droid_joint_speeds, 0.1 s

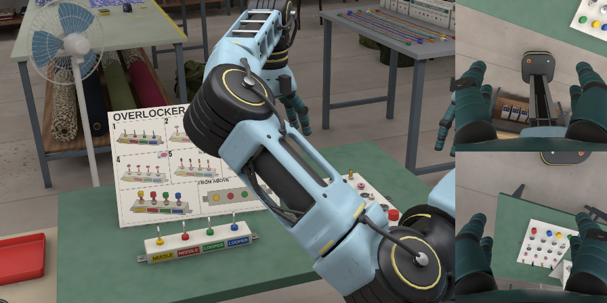R joints -1 119 18 123 -57 87 127, 361 -309 279, 0 0 -100, 0 100 0, 112, tips 19 -66 131, 19 66 131, -19 66 131, -19 -66 131. L joints 129 22 -107 76 -55 98 -39, 488 95 357, 0 0 -100, 0 -100 0, 112, tips 19 66 131, 19 -66 131, -19 -66 131, -19 66 131. Torso joints 721. Base. Camera -274 652 770, 78 -47 -42, -54 -84 -5

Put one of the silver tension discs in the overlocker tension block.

[0.00, -0.01, 0.00, -0.02, 0.01, 0.01, -0.02, 0.00, 0.000, 0.000, 0.000, 0.000, 0.000, 0.000, 0.000, 0.000, 0.000, 0.000, 0.000, 0.000, 0.00, 0.01, 0.00, 0.02, 0.00, 0.00, 0.00, 0.00, 0.000, -0.010, 0.000, 0.000, 0.010, 0.000, 0.000, 0.010, 0.000, 0.000, -0.010, 0.000, 0.000, 0.000, 0.000, 0.00]
